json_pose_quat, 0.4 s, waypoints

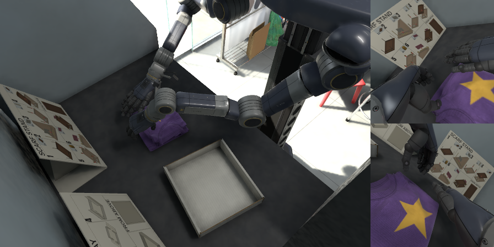R 442 -321 793, 18 9 -98, 98 1 18, 30, tips 56 104 75, 27 144 97, 5 153 102, -17 145 98, -40 123 85. L 519 -210 839, -13 -10 -99, -83 56 5, 52, tips 15 -13 124, 21 -80 125, 4 -80 125, -12 -81 121, -28 -82 109. Base. Camera 759 391 1738, -34 -47 -82, -77 64 -4
{"right": {"position": [0.442, -0.321, 0.793], "rotation": [0.036, 0.695, 0.711, 0.095], "gripper": 0.030, "thumb": [0.056, 0.104, 0.075], "index": [0.027, 0.144, 0.097], "middle": [0.005, 0.153, 0.102], "ring": [-0.017, 0.145, 0.098], "little": [-0.040, 0.123, 0.085]}, "left": {"position": [0.519, -0.210, 0.839], "rotation": [0.080, 0.469, -0.879, 0.013], "gripper": 0.052, "thumb": [0.015, -0.013, 0.124], "index": [0.021, -0.080, 0.125], "middle": [0.004, -0.080, 0.125], "ring": [-0.012, -0.081, 0.121], "little": [-0.028, -0.082, 0.109]}, "base": [0.000, 0.000, 0.000]}

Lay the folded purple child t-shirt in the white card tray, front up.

{"right": {"position": [0.476, -0.330, 0.828], "rotation": [-0.057, 0.641, 0.763, 0.062], "index": [0.027, 0.146, 0.095], "middle": [0.004, 0.153, 0.102], "ring": [-0.017, 0.144, 0.098], "little": [-0.040, 0.123, 0.086]}, "left": {"position": [0.520, -0.211, 0.838], "rotation": [0.089, 0.459, -0.884, 0.006], "index": [0.021, -0.081, 0.125], "little": [-0.028, -0.083, 0.109]}}
